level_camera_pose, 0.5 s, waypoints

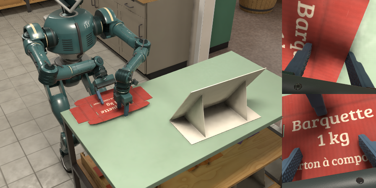R -163 1045 1451, 39 71 -59, -84 0 -55, 100. L -98 1047 1356, -5 100 5, 52 7 -85, 60. Base. Camera 1862, 0 57 82, 100 0 0
R459761613539571441416500445100 L476762589495600505552507415060 B500500500

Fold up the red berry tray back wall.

R459763613538572442416500445100 L472753596495600505552507415060
